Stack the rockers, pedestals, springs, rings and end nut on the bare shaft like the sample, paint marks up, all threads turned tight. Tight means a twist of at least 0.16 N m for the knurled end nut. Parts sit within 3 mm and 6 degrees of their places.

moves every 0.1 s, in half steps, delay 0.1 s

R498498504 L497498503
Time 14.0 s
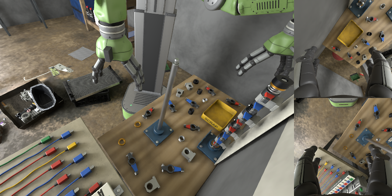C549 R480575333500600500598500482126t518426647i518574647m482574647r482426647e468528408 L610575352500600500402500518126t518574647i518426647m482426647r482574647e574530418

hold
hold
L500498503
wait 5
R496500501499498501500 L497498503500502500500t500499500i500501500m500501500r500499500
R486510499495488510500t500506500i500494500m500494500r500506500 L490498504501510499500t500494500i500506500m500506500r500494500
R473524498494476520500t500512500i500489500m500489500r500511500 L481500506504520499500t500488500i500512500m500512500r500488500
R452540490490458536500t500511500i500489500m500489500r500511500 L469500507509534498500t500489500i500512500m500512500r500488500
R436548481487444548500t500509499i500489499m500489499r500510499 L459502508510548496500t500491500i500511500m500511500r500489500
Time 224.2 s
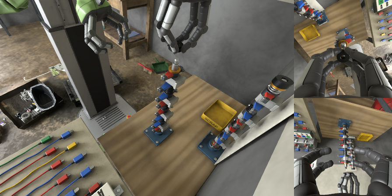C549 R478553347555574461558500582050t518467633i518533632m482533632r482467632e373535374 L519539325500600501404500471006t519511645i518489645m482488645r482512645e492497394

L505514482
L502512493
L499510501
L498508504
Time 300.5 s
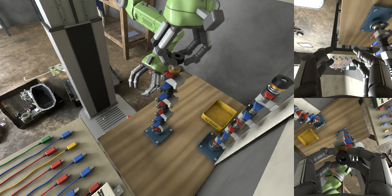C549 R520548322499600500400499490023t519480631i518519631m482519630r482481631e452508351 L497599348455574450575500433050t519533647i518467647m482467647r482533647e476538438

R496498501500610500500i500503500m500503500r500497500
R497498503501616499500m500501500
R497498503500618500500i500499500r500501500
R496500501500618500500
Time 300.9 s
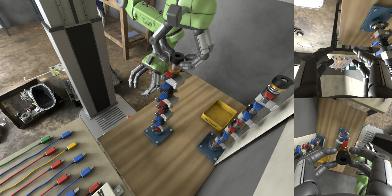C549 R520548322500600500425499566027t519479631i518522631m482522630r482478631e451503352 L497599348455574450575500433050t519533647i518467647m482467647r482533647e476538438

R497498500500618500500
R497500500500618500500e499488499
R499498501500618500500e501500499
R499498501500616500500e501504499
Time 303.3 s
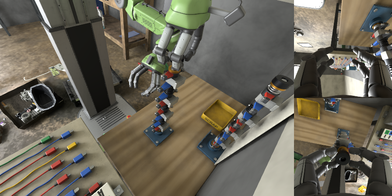C549 R520548322500600500442500419026t519479631i518521630m482522630r482479630e450498352 L497599348455574450575500433050t519533647i518467647m482467647r482533647e476539438

hold
R496500501500496500500t500505500i500495500m500495500r500505500
R496500501500492500500
R497498500499488499500i500495500m500495500r500505500
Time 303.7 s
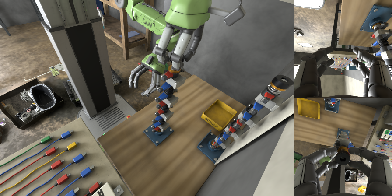C549 R520548322500600500443500417021t519481631i518519631m482520630r482481631e450498352 L497599348455574450575500433050t519533647i518467647m482467647r482533647e476539438

R499498501499484499500t500503500i500495500m500495500r500505500
R499498501500466500500m500496500
R497498500500444500500t499503500
R497498500500424500500t499500499i500497498m500498499r500503498e506522497 Le501498499
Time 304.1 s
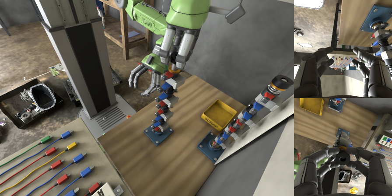C549 R520548322500600500466500406013t519485631i518514631m482514631r482485631e450500352 L497599348455574450575500433050t519533647i518467647m482467647r482533647e476539438

R497500500500410500500t500502497i500492495m500494496r500508495
R499500501500404500500t500505495i500488493m500489493r500512493
R497498500500404500500t500506496
R497498503500406500500i500491496m500491496
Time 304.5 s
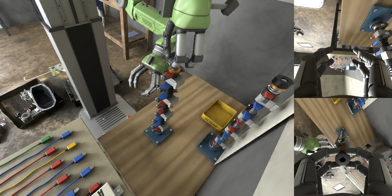C549 R520548322500600500523500403010t518486629i518512629m482512629r482487629e451503352 L497599348455574450575500433050t519533647i518467647m482467647r482533647e476538438

R496498501500408500500t500505498m500492496r500510495
R497498503500420500500
R497498500500438500500
R497498500500464500500t500504498i500492496m500493497r500509496e503498497
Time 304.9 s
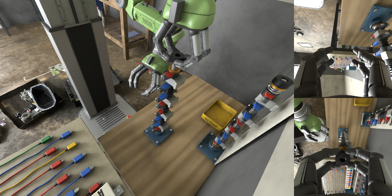C549 R520548322500600500575500434009t518486629i518512629m482512629r482487629e451506352 L497599348455574450575500433050t519533647i518467647m482467647r482533647e476538438

Rt500503498i500493496r500508496
Ri500494497m500494497r500507497
Rm500495497
Rr500506497
R496492501500498500500t500502499
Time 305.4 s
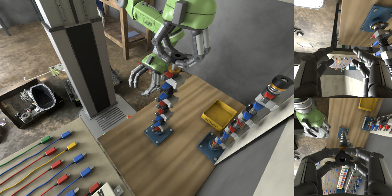C549 R520548322500600500581500442010t518486629i518512629m482512629r482487630e452506352 L497599348455574450575500433050t519533647i518467647m482467647r482533647e476538438

R496484501i500495498
R497478500
R494474500t500503498i500494497r500507496
R489468500500496500500e493470501 Le501502499
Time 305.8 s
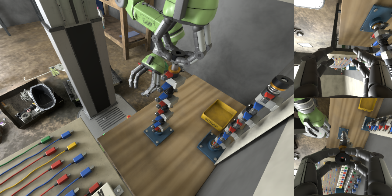C549 R520545322500600500582500443010t518486629i518512630m482512629r482487630e452503351 L497599348455574450575500433050t519533647i518467647m482467647r482533647e476538438

R477464499500492500500
R453476497500486500500m500494497
R428498496500478500500i500493497
R410532494500470500500r500508497
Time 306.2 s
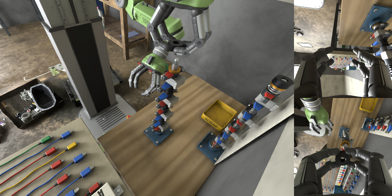C549 R513540321500600499586499449010t518486629i518512629m482512629r482487629e444501353 L497599348455574450575500433050t519533647i518467647m482467647r482533647e476538438

R405564492501466501500e430572516 Le501498499
R415596491501466501500
R434616490501466501500
R451626488500466503500
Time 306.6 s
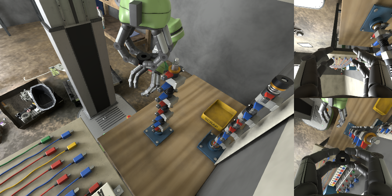C549 R496555319501600500596499471010t518486629i518512629m482512629r482487630e431518356 L497599348455574450575500433050t519533647i518467647m482467647r482533647e476538438

R465630489500466503500i499494497m499494497r499507496
R475628491499466501500i499494497m499494497r499507496
R481628491500466500500i499494497m499494497r499507496
R485628490499464499500i499494497m499494497r499507496
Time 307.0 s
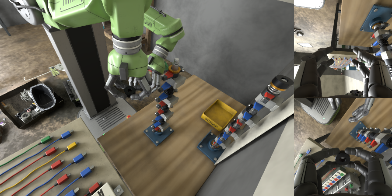C549 R490578317500600500600500492010t518486629i518512629m482512629r482487630e426531357 L497599348455574450575500433050t519533647i518467647m482467647r482533647e477538438

R490628490499462499500i499494497m499494497r499507496
R495628488499460499500i499494497m499494497r499507496
R498628489499460499500i499494497m499494497
R500628489497460497500i499494497m499494497r499507497
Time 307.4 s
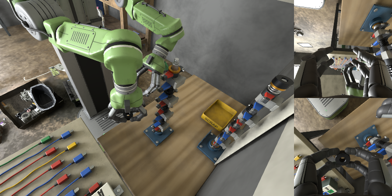C549 R488609314499600501597501522010t518486629i518512629m482512629r482487629e425543357 L497599348455574450575500433050t519533647i518467647m482467647r482533647e476538438

R502622490497462497500i499493497m499494497r499508497
R502608493497468497500i499493497m499494497r499508497
R502590496497476497500i499494497m499494497r499508496
R501564499499486499500i499494497m499494497r499508496
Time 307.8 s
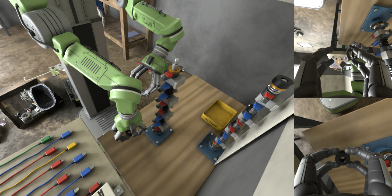C549 R488633312499600501589500546010t518486629i518512630m482512629r482487630e429546353 L497599348455574450575500433050t519533647i518467647m482467647r482533647e476538438

R500542500499492499500i499494497m499494497r499507496
R500522500i499494497m499494497r499507496
R499512501i499494497m499494497r499507496
Ri499494497m499494497r499507497
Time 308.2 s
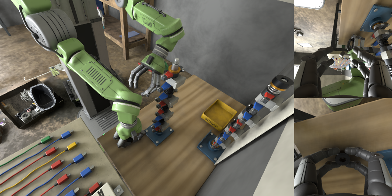C549 R488641312500600501586500551010t518486629i518512630m482512629r482487630e432546352 L497599348455574450575500433050t519533647i518467647m482467647r482533647e476538438

R499500501i499494497m499494497r499507497
Ri499494497m499494497r499507497
Ri499494497m499494497r499507496
Ri499494497m499494497r499507496
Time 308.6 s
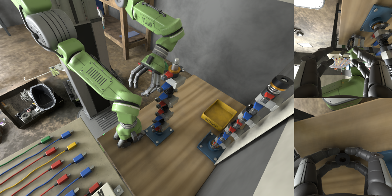C549 R488642312500600500586500550010t518486629i518512629m482512629r482487630e432546352 L497599348455574450575500433050t519533647i518467647m482467647r482533647e476538438

Ri499494497m499494497r499507496
R501498501i499494497m499494497r499507497
Ri499494497m499494497r499507497
Ri499494497m499494497r499507497
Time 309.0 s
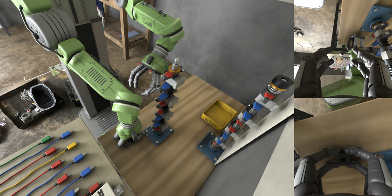C549 R489642312500600500586500550010t518486629i518512629m482512629r482487630e432545352 L497599348455574450575500433050t519533647i518467647m482467647r482533647e476538438

Ri499494497m499494497r499508496
Ri499494497m499494497r499508496
Ri499494497m499494497r499508496
Rt500502499i499497498m499497498r499504498
Rt500499500i500499500m500499500r500501500
R499496501i500501500m500501500r500499500
Rt500498500i500501500m500502500r500498500
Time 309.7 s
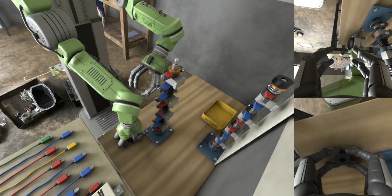C549 R489642312500600500586500550012t518484630i518513630m482513630r482486630e432545352 L497599348455574450575500433050t519533647i518467647m482467647r482533647e476538438

R500492500t500498500i500502500m500502500
R499482501t500497500i500503500m500503500r500498500
R499472501499502499500t500491501i500511500m500510500r500491500
R499468501t500487502i500518500m500514501r500484500
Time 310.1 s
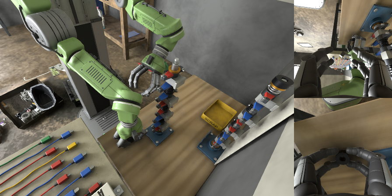C549 R489639312500600500587500550021t518480630i518517630m482517630r482482630e430546353 L497599348455574450575500433050t519533647i518467647m482467647r482533647e476538438

R499472501t500490502i500516500
Ri500507500r500493500
hold
Rt500500499i500498500
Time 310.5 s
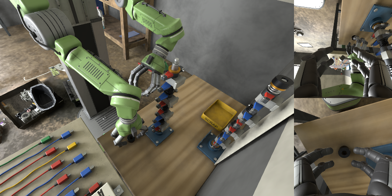C549 R489635312501600500587500550045t518470632i518531630m482528631r482470630e429546354 L497599348455574450575500433050t519533647i518467647m482467647r482533647e476538438

Rm500501500
R500488500t500502499i500495500m500495500r500505500
R500470500t500506500i500495500
R499446499500498500500t500505500i500495500m500495500r500505500
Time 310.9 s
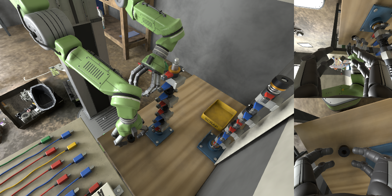C549 R489633312501600500587500550038t518473631i518527630m482526631r482473630e429546354 L497599348455574450575500433050t519533647i518467647m482467647r482533647e476538438

R497420494t500504500i500495500m500496500r500505500
R500396489500498500500t500502500i500496500r500504500
R501376486501498501500t500502500
R502366485501496501500t500498500i500499500r500501500
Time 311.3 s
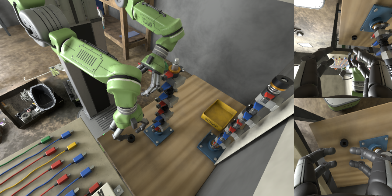C549 R489613310501600499586499551029t518477631i518522630m482522630r482478630e426543355 L497599348455574450575500433050t519533647i518467647m482467647r482533647e476538438

R503360483t500501499i500495499m500495499r500505499
R505360485501496501500t500501500i500499500m500499500r500501500
R508360485t500503499i500497499m500497499r500503499
R515362489503496503500t500501501i500502501m500502501r500498501
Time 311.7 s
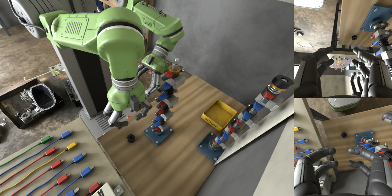C549 R490588307501600499585499553026t518477630i518520630m482520630r482480630e428537354 L497599348455574450575500433050t519533647i518467647m482467647r482533647e476538438

R527362494
R541364506501494501500
R557372521501492501500i500501500m500501500
R571386535501490501500
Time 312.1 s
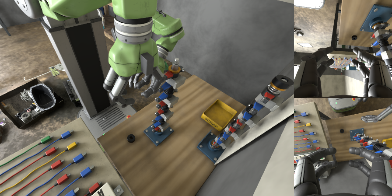C549 R498557307501600500582499557027t518478631i518521631m482521631r482479631e437517349 L497599348455574450575500433050t519533647i518467647m482467647r482533647e476538438

R580404548501488501500
R579438555500486500500t500501499
R573476555500486500500e543444514 Le501502499
R556504546500488500500
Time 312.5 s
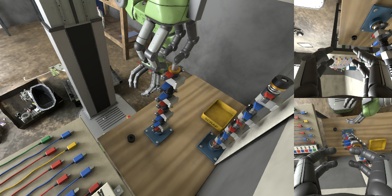C549 R513544316500600500578500563027t518478631i518521631m482521631r482479631e446506349 L497599348455574450575500433050t519533647i518467647m482467647r482533647e476538438

R537516531500490497500
R518520519
hold
hold
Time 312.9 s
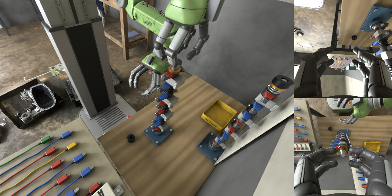C549 R521546322500600500574500567027t518479630i518521631m482521631r482479631e451502352 L497599348455574450575500433050t519533647i518467647m482467647r482533647e476538438

R497500500500500500500
hold
hold
R496514501t500505500i500495500m500495500r500505500
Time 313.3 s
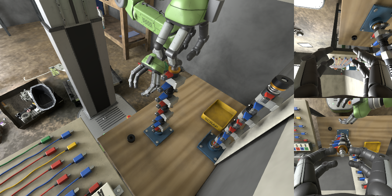C549 R521547322500600500574500567027t518479630i518521631m482521631r482479631e452502352 L497599348455574450575500433050t519533647i518467647m482467647r482533647e476538438

R494530500
R494534500i500495500m500495500r500505500
R497526500t500502500i500495500m500495500r500505500
R497518500t500502500i500495500m500495500r500505500
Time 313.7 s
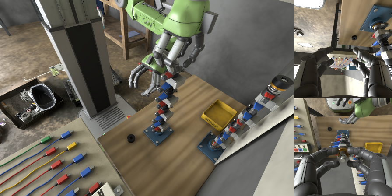C549 R520553322500600500574500567016t518484630i518516631m482516631r482484631e451506352 L497599348455574450575500433050t519533647i518467647m482467647r482533647e476538438

R497510500t500503500i500495500m500495500r500505500
R497504503t500503500i500495500m500495500r500505500
Rt500498500i500501501m500495500r500505500
Rm500495500r500505500
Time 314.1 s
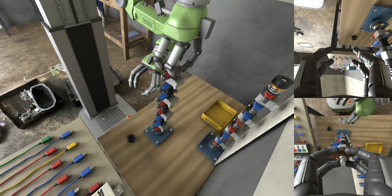C549 R520554322500600500574500567010t518485631i518511630m482510631r482489631e451507352 L497599348455574450575500433050t519533647i518467647m482467647r482533647e476538438

R497502500m500495500r500506500
Rt500502500i500500501m500499499r500501499
Rt500505499i500496499m500496497r500503497
Rt500507498i500493498m500494496r500506496
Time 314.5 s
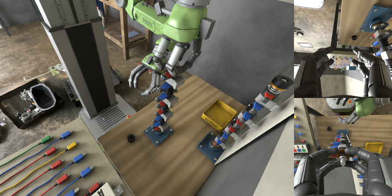C549 R520554322500600500574500567011t518484631i518511629m482508631r482493631e451507352 L497599348455574450575500433050t519533647i518467647m482467647r482533647e476538438

hold
hold
hold
hold
Rt500503498i500501500m500495497r500503498
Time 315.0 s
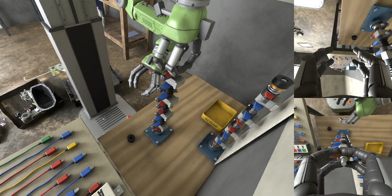C549 R520554322500600500574500567002t518487630i518505628m482508630r482495630e451507352 L497599348455574450575500433050t519533647i518467647m482467647r482533647e476538438

Rt500500499i500506502m500501499r500497500
Rt500496500i500511503m500508500r500490501
Rt500494501i500512502m500511500r500487501
Rt500495501i500512503m500511501
Rt500498500i500510502m500506500
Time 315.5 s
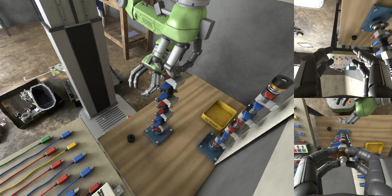C549 R520554322500600500574500567015t518483631i518514629m482515630r482485630e451507352 L497599348455574450575500433050t519533647i518467647m482467647r482533647e476538438

Ri500508502m500502500
Ri500501500
Ri500498500
hold
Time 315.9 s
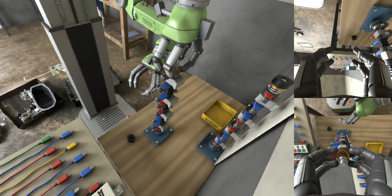C549 R520554322500600500574500567023t518482630i518521631m482519630r482481631e451507352 L497599348455574450575500433050t519533647i518467647m482467647r482533647e476538438

Ri500498500
hold
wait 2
R499502501t500505500i500495500m500495500r500505500
R499504501499500499500
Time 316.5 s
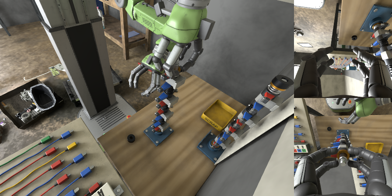C549 R520555322500600500574500567019t518483630i518518631m482518630r482482631e451507352 L497599348455574450575500433050t519533647i518467647m482467647r482533647e476538438

Ri500495500r500505500
Rt500503500i500495500m500495500r500505500
Rt500498500i500498500m500495500r500505500
Rt500497500i500500499m500495500r500505500
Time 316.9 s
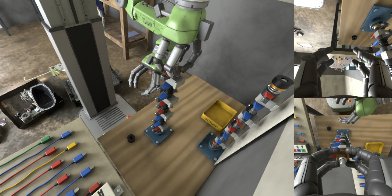C549 R520555322500600500574500567011t518486631i518513631m482512631r482488631e450508352 L497599348455574450575500433050t519533647i518467647m482467647r482533647e476538438

Rt500499500i500499499m500499500r500501500
Rt500503499i500495498m500498498r500503498
Rt500504498m500497497r500503497
Rm500497498
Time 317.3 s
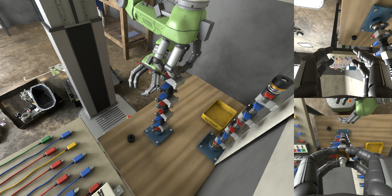C549 R520555322500600500574500567011t518486630i518513631m482510629r482490630e450508352 L497599348455574450575500433050t519533647i518467647m482467647r482533647e476538438

Rt500503499i500494498r500503499
Rm500499501
Rt500503499i500494497
hold
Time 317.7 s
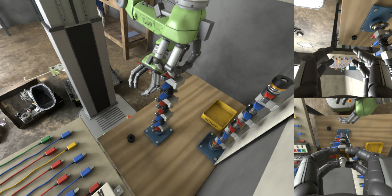C549 R520555322500600500574500567010t518486631i518512631m482508629r482491629e450508352 L497599348455574450575500433050t519533647i518467647m482467647r482533647e476538438

Rt500504498
R496496501i500493497m500499500r500503499
R496492501501500501500i500493496
R496486501m500498499r500503498
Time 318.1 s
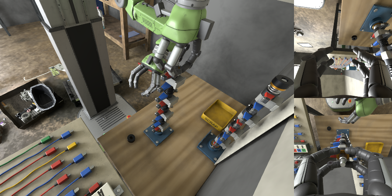C549 R520554322500600500574500567009t519487630i518512631m482508629r482491630e450508352 L497599348455574450575500433050t519533647i518467647m482467647r482533647e476538438

R497480503
R496476504m500499499r500502499
R496476501t500502498i500495497m500501500r500501499
R496484501t500503498i500494497m500499500r500502499
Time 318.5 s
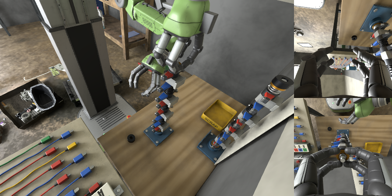C549 R520550322500600500574500567009t519487630i518512630m482508629r482491630e451505352 L497599348455574450575500433050t519533647i518467647m482467647r482533647e476538438

hold
R497496503
Rm500501500r500501499
R499500501
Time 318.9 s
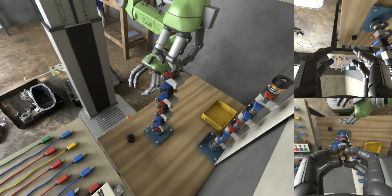C549 R520549322500600500574500567009t519487630i518512630m482508630r482491630e451504352 L497599348455574450575500433050t519533647i518467647m482467647r482533647e476538438

R499506501i500495497
R499512501
R497518503500502500500
R496520501i500494497m500499500r500502499
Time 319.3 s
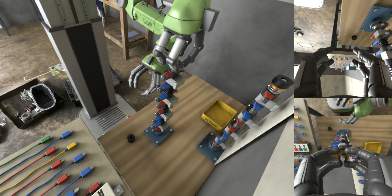C549 R520551322500600500574500567009t519487630i518512630m482509629r482491630e451505352 L497599348455574450575500433050t519533647i518467647m482467647r482533647e476538438

R496516501t500504498i500493497m500498500r500503499
R497512503
hold
Ri500493496m500498499
